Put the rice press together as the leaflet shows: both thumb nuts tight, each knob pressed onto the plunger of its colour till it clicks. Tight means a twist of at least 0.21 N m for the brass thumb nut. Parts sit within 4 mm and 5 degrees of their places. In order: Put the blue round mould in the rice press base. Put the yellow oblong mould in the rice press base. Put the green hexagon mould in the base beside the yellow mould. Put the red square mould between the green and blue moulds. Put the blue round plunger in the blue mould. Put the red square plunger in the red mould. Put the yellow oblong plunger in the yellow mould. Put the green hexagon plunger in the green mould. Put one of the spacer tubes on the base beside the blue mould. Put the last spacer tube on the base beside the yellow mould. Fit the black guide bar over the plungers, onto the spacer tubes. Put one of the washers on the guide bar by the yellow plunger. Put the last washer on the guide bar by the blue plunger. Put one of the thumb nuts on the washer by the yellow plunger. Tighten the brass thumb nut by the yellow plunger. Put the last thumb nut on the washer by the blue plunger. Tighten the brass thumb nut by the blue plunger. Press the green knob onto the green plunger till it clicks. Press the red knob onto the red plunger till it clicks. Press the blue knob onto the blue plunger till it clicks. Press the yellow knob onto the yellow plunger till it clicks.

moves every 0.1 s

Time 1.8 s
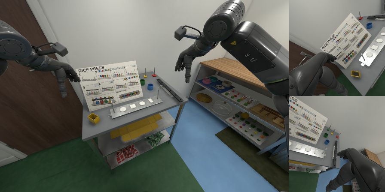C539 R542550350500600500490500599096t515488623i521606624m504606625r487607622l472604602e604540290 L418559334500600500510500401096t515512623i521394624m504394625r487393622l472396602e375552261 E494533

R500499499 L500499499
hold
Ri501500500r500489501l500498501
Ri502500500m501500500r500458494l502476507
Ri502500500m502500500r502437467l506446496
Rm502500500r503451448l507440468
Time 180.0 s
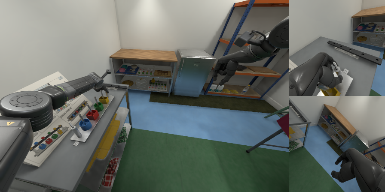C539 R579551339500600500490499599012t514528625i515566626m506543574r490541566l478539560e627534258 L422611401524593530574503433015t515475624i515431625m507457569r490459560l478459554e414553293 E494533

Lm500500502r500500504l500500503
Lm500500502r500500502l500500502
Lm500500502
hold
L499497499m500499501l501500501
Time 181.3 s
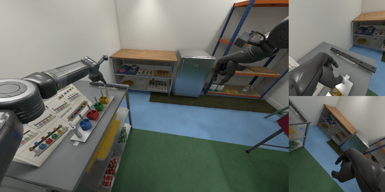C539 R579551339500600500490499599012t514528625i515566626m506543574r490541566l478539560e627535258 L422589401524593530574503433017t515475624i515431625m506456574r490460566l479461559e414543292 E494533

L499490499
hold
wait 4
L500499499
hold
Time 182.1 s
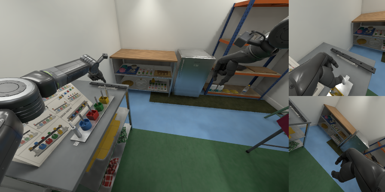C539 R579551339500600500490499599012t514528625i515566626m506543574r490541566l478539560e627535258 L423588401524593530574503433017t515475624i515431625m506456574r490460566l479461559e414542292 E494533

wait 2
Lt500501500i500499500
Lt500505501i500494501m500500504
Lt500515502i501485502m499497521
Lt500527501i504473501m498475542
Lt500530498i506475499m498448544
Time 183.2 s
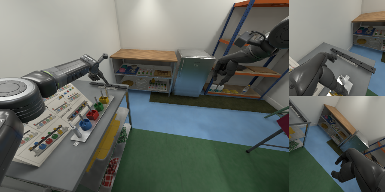C539 R579551339500600500490499599012t514528625i515566626m506543574r490541566l478539560e627535258 L423588401524593530574503433096t515513623i524395624m506396626r490460566l479461559e414542292 E494533

L498499498500501500500t500497501i500506501m500504500
L493499494499507502500t500492502i500512501m500511500
L488499489499514505500t500489502i500514501m500512500
L484498487498517506500t500488501i500511500m500512500
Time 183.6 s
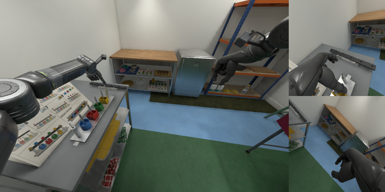C539 R579551339500600500490500599012t514528625i515566626m506543574r490541566l478539560e627535258 L420588399523594526567504426085t515505625i524407626m506404625r490460566l479461560e409542289 E494533

L484499486498518506500t500490500i500511500m500512500e479497490
L484499486498519507500t500492500i500510500m500512500
L485499486497519507500t500491500i500510500m500511500
L485500486497519506500t500491500i500505500m500505500
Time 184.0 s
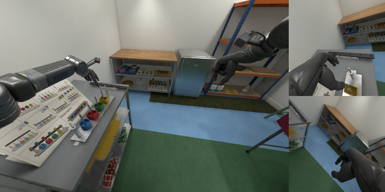C539 R579551339500600501490499599012t514528625i515566626m506543574r490541566l478539560e627535258 L414588394519597517544507410058t515493625i524420626m506419626r490460566l479461559e401541285 E494533

L484500486497518506500t500492500i500503500m500504500
L484500486498518507500t500501499i500503499m500503499
L485499486498519507500t501488499i499509499m500509498r500500498l500500498
L485499486497519507500t500497500i499500500m501500500r500500501l499500500
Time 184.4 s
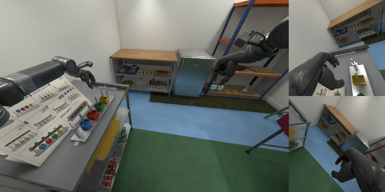C539 R579551339500600500490500599012t514528625i515566626m506543574r490541566l478539560e627535258 L408588388514599510521507403048t515487625i524424625m506424625r490460566l479461559e395543281 E494533

L485499487497518506500t501491499i500502500m500502500r499500500l500499500
L486500487498518506500t500502500i501496500m500496501r500500501l500500501
L486500486498518507500
L486500486498518507500
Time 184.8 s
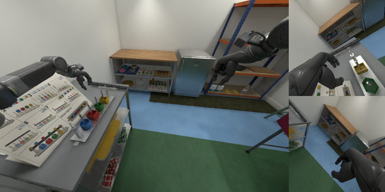C539 R579551339500600500490500599012t514528625i515566626m506543574r490541566l478539560e627535258 L402589383506600504494504400041t515481624i524425625m506425625r490460566l478461559e392546279 E494533

L488500488498516505500
L492499492498510503500
hold
hold
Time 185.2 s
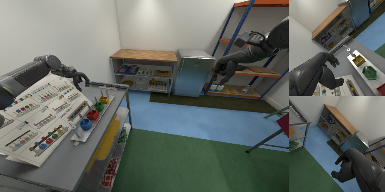C539 R579551339500600500490499599012t514528625i515566626m506543574r490541566l478539560e627535258 L398589379500600500476500403044t515483624i524424625m506423625r490460566l478461559e391547279 E494533

L500499499
hold
B500496500
B500486501
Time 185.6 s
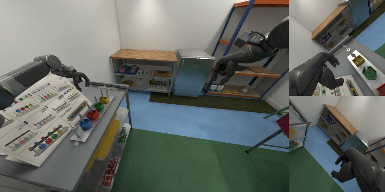C539 R580551339500600501490499599012t514528625i515566626m506543574r490541566l478539560e627535258 L398589379500600500476500403044t515483624i524424625m506423625r490460566l478461559e392547279 E494533

B501476502
B501474502
B500483501
B503493501
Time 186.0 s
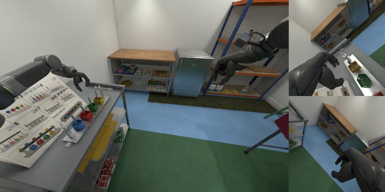C539 R579552339499600500490500599012t514528625i515566626m506543574r490541566l478539560e624535257 L397588379499600500476500403044t515483624i524424625m506423625r490460566l478461559e388546279 E494533

B511498501
B521496502
B531493502
B540489503
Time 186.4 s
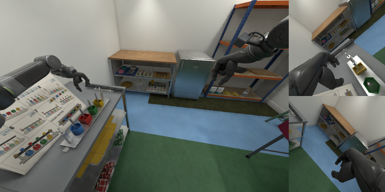C538 R580550340500600501490499599012t514528625i515566626m506543574r490541566l478539560e628535260 L398589380501600500476501403044t515483624i524424625m506423625r490460566l478461559e393547281 E494533

B547487503
B552486504
B556485504
B557485504
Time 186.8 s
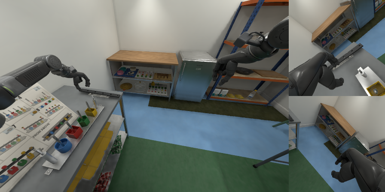C539 R579551339500600501490499599012t514528625i515566626m506543574r490541566l478539560e626535255 L398589379500600500476500403044t515483624i524424625m506423625r490460566l478461559e391547276 E494533

B557485504
B554486504
B551487504
B544488503
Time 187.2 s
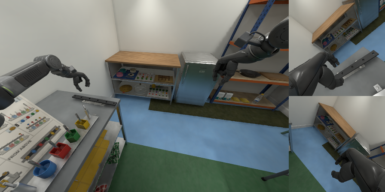C539 R579552339500600500490500599012t514528625i515566626m506543574r490541566l478539560e626534254 L398589379500600500476500403044t515483624i524424625m506423625r490460566l478461559e391546276 E494533

B536490502
B526493502
B517496501
hold
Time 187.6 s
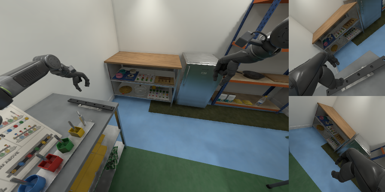C539 R579551338500600500490500599012t514528625i515566626m506543574r490541566l478539560e627535256 L398589378500600500476500403044t515483624i524424625m506423625r490460566l478461559e390546277 E494533

hold
hold
hold
hold
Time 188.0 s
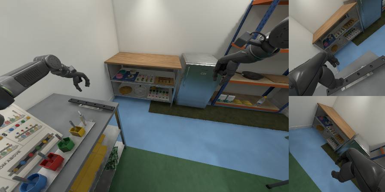C539 R579551339500600501490499599012t514528625i515566626m506543574r490541566l478539560e627535258 L398589379500600500476500403044t515483624i524424625m506423625r490460566l478461559e391547279 E494533

hold
hold
hold
hold
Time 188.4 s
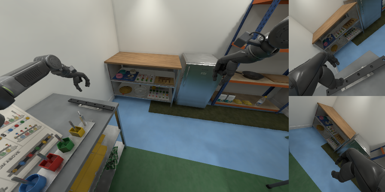C539 R579551339500600500490500599012t514528625i515566626m506543574r490541566l478539560e627535258 L398589379500600500476500403044t515483624i524424625m506423625r490460566l478461559e391547279 E494533

hold
hold
E508501
E529504
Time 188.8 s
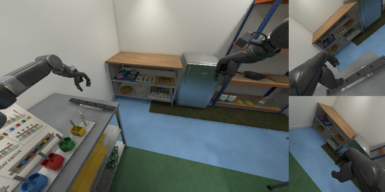C539 R582551338500600500491500600012t514528625i515566626m506543574r490541566l478539560e628535256 L400589381500600500474500403044t515483624i524424625m506423625r490460566l478461559e392546281 E495533

E561509
E594514
E620518
E634520
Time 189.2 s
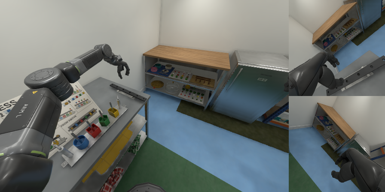C542 R620550296500600501531499595012t514528625i515566626m506543574r490541566l478539560e630533203 L471587407500600500438500421044t515483624i524424625m506423625r490460566l478461559e424545319 E519536

E633520
E618518
E590514
E554508
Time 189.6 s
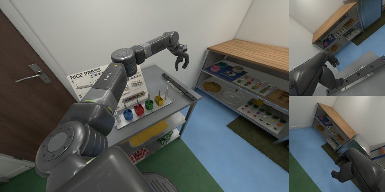C544 R640548231500600501572499569012t514528625i515566626m506543574r490541566l478539560e605532144 L561586400500600500409500460044t515483624i524424625m506423625r490460566l478461559e478544343 E547540

hold
hold
hold
hold
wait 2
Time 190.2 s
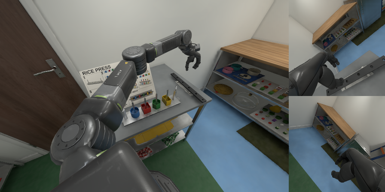C545 R640548224500600501576499565012t514528625i515566626m506543574r490541566l478539560e601532138 L570586396500600500407500464044t515483624i524424625m506423625r490460566l478461559e484544344 E550541

L498509499
L498522499
L497535498
L497542498
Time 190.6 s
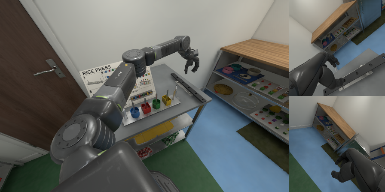C545 R640548224500600501576499565012t514528625i515566626m506543574r490541566l478539560e601532139 L570594396500600500407500464044t515483624i524424625m506423625r490460566l478461559e483548345 E550541

L497545498
L497541498
L497533498e500513500
L498523499
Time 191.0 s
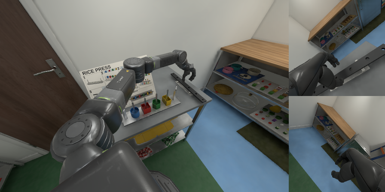C545 R640548224500600500576500565012t514528625i515566626m506543574r490541566l478539560e601532138 L569612395500600500406500465044t515483624i524424625m506423625r490460566l478461559e481556345 E550541

L499511500
hold
hold
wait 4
L500498499
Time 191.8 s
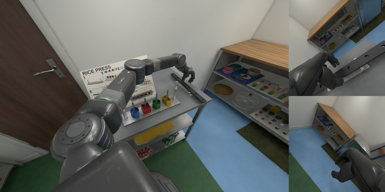C545 R641549224500600500576500565012t514528625i515566626m506543574r490541566l478539560e601532138 L569615395500600500407500465044t515483624i524424625m506423625r490460566l478461559e482557345 E550541

hold
hold
hold
L498507499
L498514499
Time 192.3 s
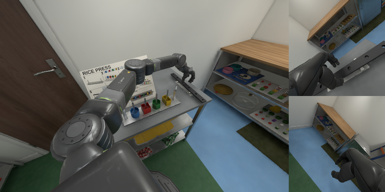C545 R641549224500600501576499565012t514528625i515566626m506543574r490541566l478539560e601532139 L569616395500600500407500465044t515483624i524424625m506423625r490460566l478461559e482557345 E550541

L498516500
L499511500
L499506500
hold
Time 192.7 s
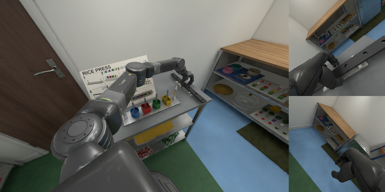C545 R641549224500600500576500565012t514528625i515566626m506543574r490541566l478539560e601532138 L569621395500600500406500465044t515483624i524424625m506423625r490460566l478461559e482560345 E550541

hold
Lt500496500i500502500m500503500
Lt500491500i500508500m500508500
Lt500487500i500511500m500512500
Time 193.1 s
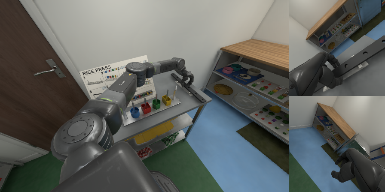C545 R641549224500600500576499565012t514528625i515566626m506543574r490541566l478539560e601532138 L569622395500600500407500465033t515477625i524429625m506429625r490460566l478461559e483561345 E550541

Li500511500m500511500
Lt500493498i499501499m500502498r500500499l501500499
L499499499t502478492i498507497m499508495r500500497l501500498
Lt504464485i498513495m499514493l501500497
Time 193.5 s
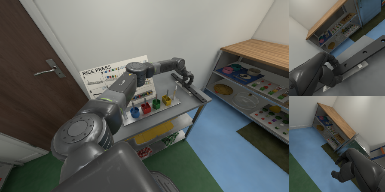C545 R641549224500600500576500565012t514528625i515566626m506543574r490541566l478539560e601532138 L569622395500600500406500465027t515473624i524431625m506431625r490460564l479461558e483561345 E550541

Lt504465485i498517495m499517493r500500497
L499497500t504465485i498520494m499520492r500500497l501500497
L499491500r500500497
L499484499r500500497l500500498
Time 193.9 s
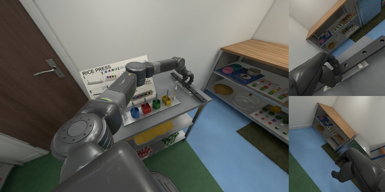C545 R641549224500600500576500565012t514528625i515566626m506543574r490541566l478539560e601532138 L569620395500600500407500464026t515472624i524432625m506432625r490460561l480461555e482560345 E550541

L499480499r500500497l500500498
L499481499
L499487500r500499498l500499498
L499494500
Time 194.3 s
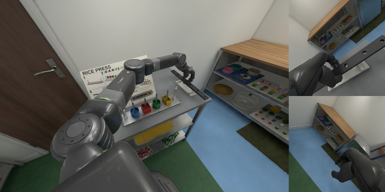C545 R641549224500600501576499565012t514528625i515566626m506543574r490541566l478539560e601532138 L569614395500600500407500465026t515473624i524432625m506432625r491460558l479460552e481557346 E550541

hold
Lr499499499l500499499
hold
L499492496
L499480491500502500500t503464484r500498499l500499500
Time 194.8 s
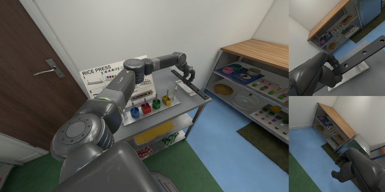C545 R641549224500600500576500565012t514528625i515566626m506543574r490541566l478539560e601532138 L569612394500600500406500465026t515473624i524432625m506432625r490459557l478459551e481557346 E550541

L500475478501506500500e489484504
L500480461500512500500e482486504
L500487449500515500500e481492504
L500490446499516500500e482495502
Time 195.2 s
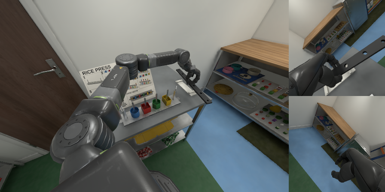C545 R640548224500600501576499565012t514528625i515566626m506543574r490541566l478539560e601532138 L569605378500600501402500481026t515472624i524432625m506432625r490457556l478458551e474551347 E550541

L499491444499517500500e487496502
L497491445499517500500e488495501
L494490448499516500500
L489490455499516500500
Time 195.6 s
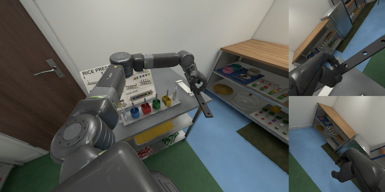C545 R641549224500600500576500565012t514528625i515566626m506543574r490541566l478539560e601532139 L568602356500600500400500504026t515472624i524432625m506432625r490457556l478458551e468549348 E550541

L484490462499517500500
L481490469499518500500
L478491473499519500500
L475491476499519500500
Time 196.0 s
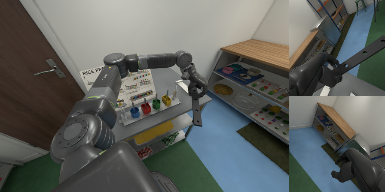C545 R641549224500600501576500565012t514528625i515566626m506543574r490541566l478539560e601532139 L560598343500600500405500530026t515472624i524432625m506432625r490457556l478458551e462550348 E550541

L472490478499519500500e484500500
L470490480500519501500e481497499
L469490484500519501500
L468490488499520500500
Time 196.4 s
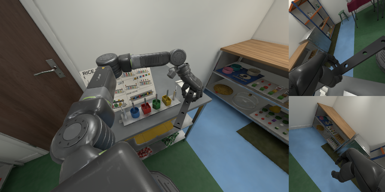C545 R641549224500600501576499565012t514528625i515566626m506543574r490541566l478539560e601532139 L548595335499600500417499555026t515472624i524432625m506432625r490457556l478458551e454550348 E550541

L465491492499519500500
L459491496499518501500
L454490502499517501500
L450490509499516500500
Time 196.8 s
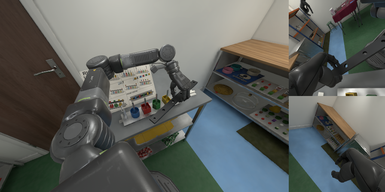C545 R641549224500600500576500565012t514528625i515566626m506543574r490541566l478539560e601532139 L531591334499600500433500575026t515472624i524432625m506432625r490457556l478458551e444551346 E550541

L447490515500516500500
L447490518500516501500
L449491519499516501500
L451492518499516501500
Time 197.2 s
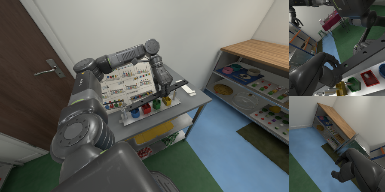C545 R641549224500600501576499565012t514528625i515566626m506543574r490541566l478539560e601532139 L510588341499600500452500588026t515473624i524432625m506432625r490457556l478458551e431551342 E550541

L460498515500513501500
L474506510500508501500
L487510505
L496506502500501501500
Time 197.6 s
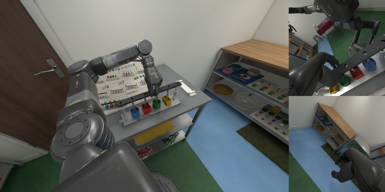C545 R641549224500600500576499565012t514528625i515566626m506543574r490541566l478539560e601532139 L500590345499600499461500592026t515473624i524432625m506432625r490457556l478458551e426552340 E550541

L499501500
hold
hold
L499498499500499500500
L499498499500498500500
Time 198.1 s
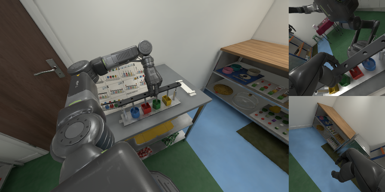C545 R641549224500600500576499565012t514528625i515566626m506543574r490541566l478539560e601532139 L500591345498600500461500592026t514473624i524432625m506432625r490457556l478458551e426552340 E550541

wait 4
L500499499
hold
Li497519494m500518493
hold
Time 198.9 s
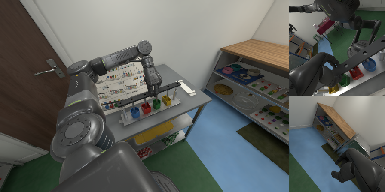C545 R641549224500600500576499565012t514528625i515566626m506543574r490541566l478539560e601532139 L500591345498600500460500592026t514472624i524432625m506432625r490457556l478458551e425552339 E550541

hold
L500502500500500499500
L500505500
L499506499
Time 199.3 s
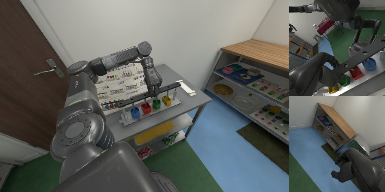C545 R641549224500600500576499565012t514528625i515566626m506543574r490541566l478539560e601532139 L500592345499600499460500592026t514472624i523432625m506432625r490457556l478458551e425553339 E550541

L499505499
hold
L500500500
hold
hold
